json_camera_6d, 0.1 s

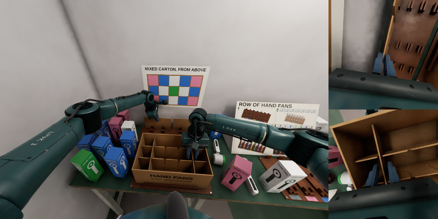R 131 220 520, -2 91 41, -100 -4 5, 24. L -46 63 735, 23 63 74, -7 77 -64, 6. Base. Head 5 36. Camera 576, 0 -81 -59
{"right": {"position": [0.131, 0.220, 0.520], "rotation": [-0.064, 0.410, -0.910, -0.998, -0.041, 0.051], "gripper": 0.024}, "left": {"position": [-0.046, 0.063, 0.735], "rotation": [0.972, -0.091, -0.219, -0.071, 0.768, -0.636], "gripper": 0.006}, "base": [0.000, 0.000, 0.000], "head": [0.087, 0.630]}

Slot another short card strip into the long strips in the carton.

{"right": {"position": [0.131, 0.220, 0.519], "rotation": [-0.064, 0.410, -0.910, -0.998, -0.041, 0.052], "gripper": 0.024}, "left": {"position": [-0.046, 0.062, 0.736], "rotation": [0.971, -0.086, -0.222, -0.074, 0.777, -0.626], "gripper": 0.000}, "base": [0.000, 0.000, 0.000], "head": [0.088, 0.630]}
